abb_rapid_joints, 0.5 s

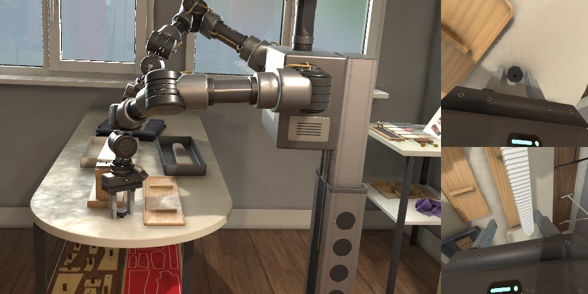R joints 121 22 -127 107 -53 1 -102, 587 -184 219, 34 5 -94, 94 7 34, 79. L joints 90 12 -118 77 -62 6 103, 573 140 16, 0 0 -100, 80 59 0, 44. Torso joints 737. Base. Camera 384 1603 614, -6 -97 -25, -100 5 6
T_ROB_R: MoveAbsJ [120.9,22.4,-127.5,107.2,-52.8,1.0,-102.3], vmax, fine, tool0;
T_ROB_R: g_MoveTo 79.0;
T_ROB_L: MoveAbsJ [89.9,11.5,-118.5,77.0,-62.2,5.9,103.5], vmax, fine, tool0;
T_ROB_L: g_MoveTo 43.9;
Set_torso [736.9];
Set_base [0.0,0.0,0.0];

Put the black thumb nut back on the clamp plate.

T_ROB_R: MoveAbsJ [120.9,22.4,-127.5,107.3,-52.8,1.0,-102.3], vmax, fine, tool0;
T_ROB_L: MoveAbsJ [91.2,12.1,-117.1,78.3,-63.9,6.4,106.4], vmax, fine, tool0;
T_ROB_L: g_MoveTo 18.9;
Set_base [-0.2,0.0,0.0];
